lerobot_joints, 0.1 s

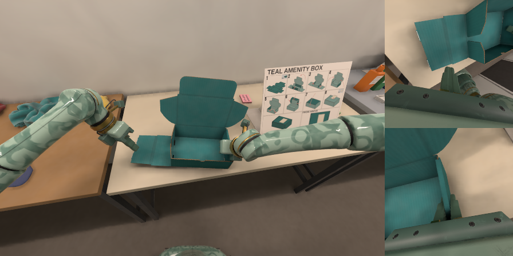R joints 90 39 -116 116 55 -71 121, 492 -145 820, 50 9 -86, -1 -99 -11, 9. L joints 49 48 -41 110 116 -111 58, 448 208 899, -3 -38 -92, -41 -84 36, 0. Torso joints 300. Base. Head 0 49. Camera 158 0 1334, 66 0 -75, 0 -100 0
{"right_j1.pos": 90.0, "right_j2.pos": 38.7, "right_j3.pos": -115.7, "right_j4.pos": 115.5, "right_j5.pos": 54.8, "right_j6.pos": -71.4, "right_j7.pos": 120.6, "right_grip.pos": 8, "left_j1.pos": 49.1, "left_j2.pos": 48.5, "left_j3.pos": -41.4, "left_j4.pos": 109.9, "left_j5.pos": 116.2, "left_j6.pos": -111.2, "left_j7.pos": 57.9, "left_grip.pos": 0, "t1.pos": 300.3, "forward.pos": 0.0, "left.pos": 0.0, "turn_left.pos": 0.0, "pan.pos": 0.0, "tilt.pos": 48.7}

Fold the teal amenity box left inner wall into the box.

{"right_j1.pos": 89.9, "right_j2.pos": 40.4, "right_j3.pos": -115.6, "right_j4.pos": 113.0, "right_j5.pos": 53.7, "right_j6.pos": -65.9, "right_j7.pos": 116.8, "right_grip.pos": 6, "left_j1.pos": 44.4, "left_j2.pos": 50.7, "left_j3.pos": -37.1, "left_j4.pos": 103.0, "left_j5.pos": 115.6, "left_j6.pos": -104.0, "left_j7.pos": 57.2, "left_grip.pos": 0, "t1.pos": 300.7, "forward.pos": 0.2, "left.pos": 0.0, "turn_left.pos": 0.0, "pan.pos": 0.0, "tilt.pos": 48.7}
